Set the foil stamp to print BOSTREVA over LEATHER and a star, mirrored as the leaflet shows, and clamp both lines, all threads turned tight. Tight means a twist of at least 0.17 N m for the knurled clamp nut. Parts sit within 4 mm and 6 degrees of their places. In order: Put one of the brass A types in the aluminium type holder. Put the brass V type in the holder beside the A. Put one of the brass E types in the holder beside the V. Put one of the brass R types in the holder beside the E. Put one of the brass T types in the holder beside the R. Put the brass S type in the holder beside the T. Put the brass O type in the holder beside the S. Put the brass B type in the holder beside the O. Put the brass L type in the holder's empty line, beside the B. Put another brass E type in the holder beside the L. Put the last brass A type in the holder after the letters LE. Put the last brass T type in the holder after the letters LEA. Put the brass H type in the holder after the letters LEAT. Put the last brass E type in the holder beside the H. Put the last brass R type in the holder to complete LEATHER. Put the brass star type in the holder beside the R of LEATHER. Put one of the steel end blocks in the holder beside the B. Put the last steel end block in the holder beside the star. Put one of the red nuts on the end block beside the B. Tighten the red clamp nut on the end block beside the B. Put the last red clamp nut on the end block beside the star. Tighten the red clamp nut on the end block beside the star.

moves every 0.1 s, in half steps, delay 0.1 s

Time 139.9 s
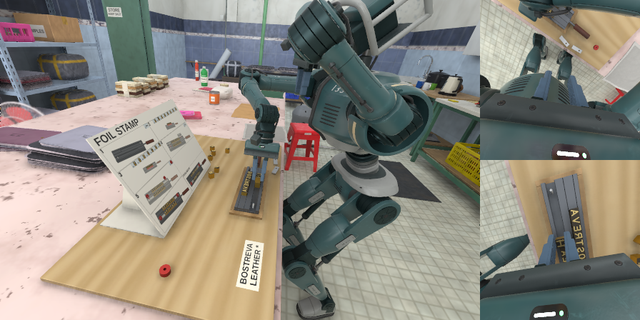C529 R522605402495596472402500517017e512537490 L555535438500600500485500599032e536494367

R500522500
R500516500
R501514503
R500512504
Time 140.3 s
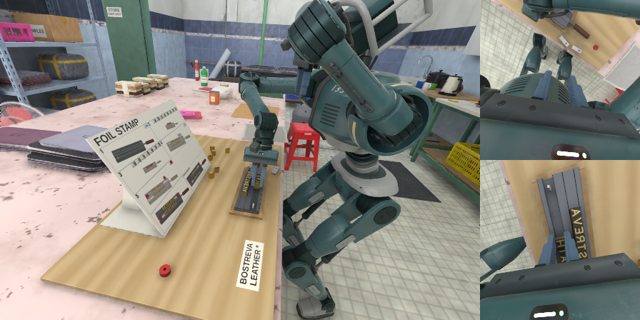C529 R522610402495596472402500518017e512540490 L555535438500600500485500599032e536494367

R500508504
R500504504
hold
hold
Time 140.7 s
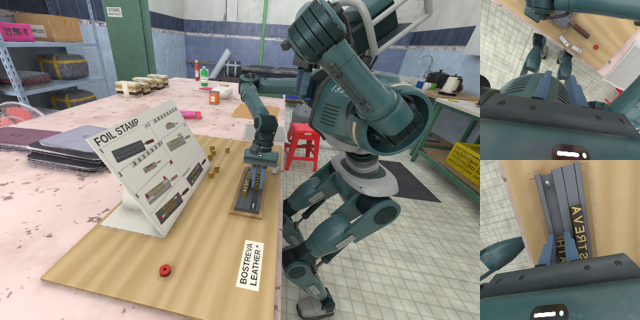C529 R522611403495596471402500518017e512540490 L555535438500600500485500599032e536494367

R499502502502500501510
R499500502502500501508
hold
hold
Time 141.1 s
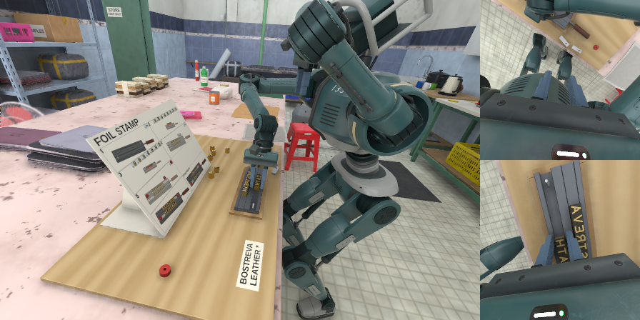C529 R522611403494596472402499518025e512540490 L555535438500600500485500599032e536494367

R501498498
R501486498
R498470503e501478507
R488456530499506497500e501470535
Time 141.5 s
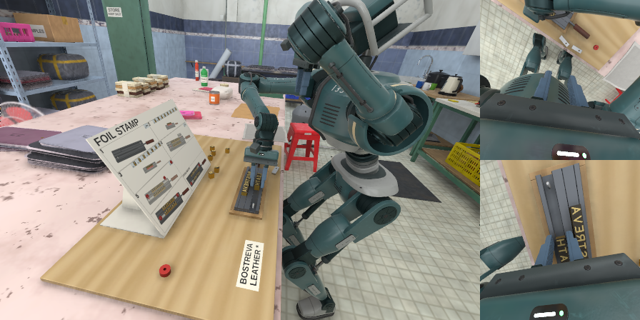C529 R522608403494596472402499518025e512538491 L555535438500600500486500599032e536494367

R475450560500514496507e503468564
R463462589503530490500e509474590
R456482611505548487500
R453498620505562482500
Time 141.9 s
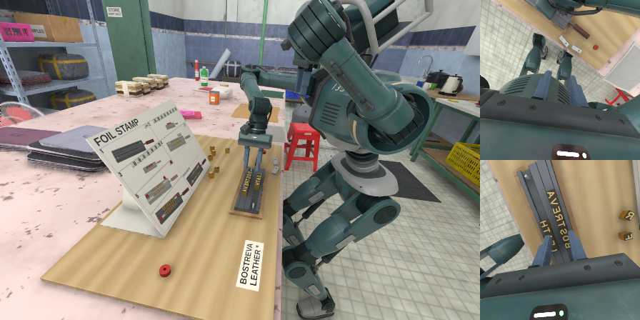C529 R513600424495597475411506545032e514533509 L555536438500600500485500599032e536494367

R450500621506572481500
R450504621509576480500
R445506618508576482500e538492579
R438506614509576484500
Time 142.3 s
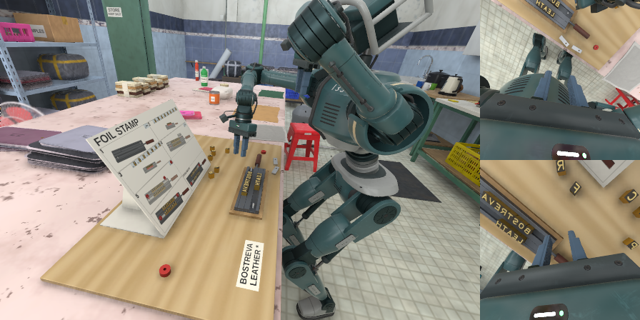C529 R502600450497598483451513586032e522532529 L555536438500600500485500599032e536494367

R429504609510578487500
R417504598510578487500
R404506581509578489500
R391506555509576492500
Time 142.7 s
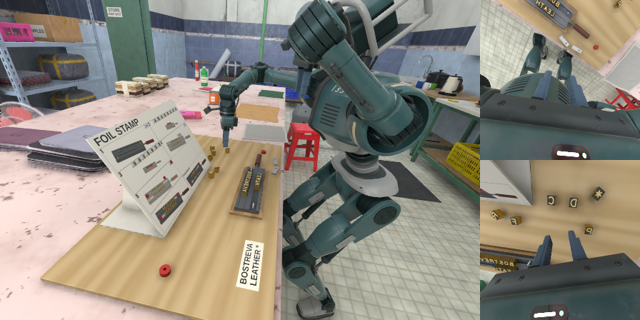C529 R482601470498600491509509599032e526533536 L555535438500600500485500599032e536494367

R383504532511576493500
R385502516510572494500
R396504505508564498500
R424504501507546499500
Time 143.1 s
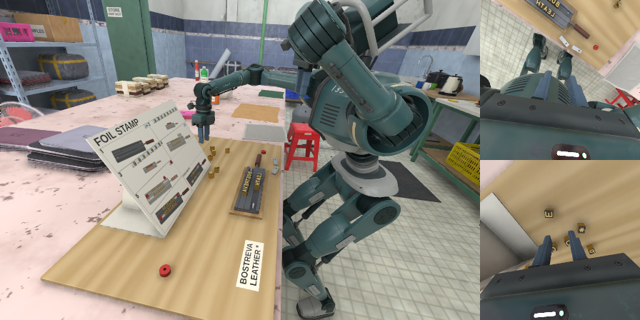C529 R461602474500600498553502585032e518534522 L555535438500600500485500599032e536494367

R453502498504526500500
R479500497502512501500
hold
R499500497
